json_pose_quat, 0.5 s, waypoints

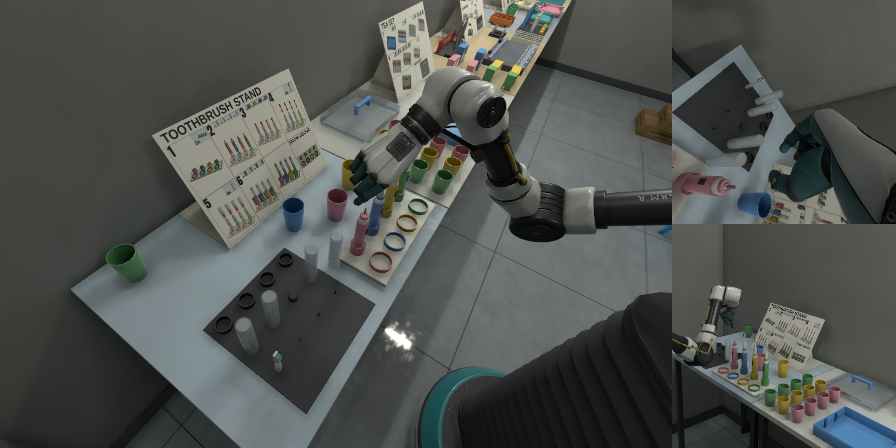R 597 -301 235, 38 -16 -91, 51 86 6, 14, tips 15 26 124, 15 68 125, 6 43 74, -10 40 66, -21 39 59. Base. Camera 659 130 643, -2 -65 -76, -100 -6 8
{"arm": {"position": [0.597, -0.301, 0.235], "rotation": [0.208, 0.265, 0.941, -0.028], "gripper": 0.014, "thumb": [0.015, 0.026, 0.124], "index": [0.015, 0.068, 0.125], "middle": [0.006, 0.043, 0.074], "ring": [-0.010, 0.040, 0.066], "little": [-0.021, 0.039, 0.059]}, "base": [0.000, 0.000, 0.000]}

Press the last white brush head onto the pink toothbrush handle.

{"arm": {"position": [0.685, -0.128, 0.179], "rotation": [0.207, 0.258, 0.943, -0.048], "index": [0.015, 0.067, 0.125]}}
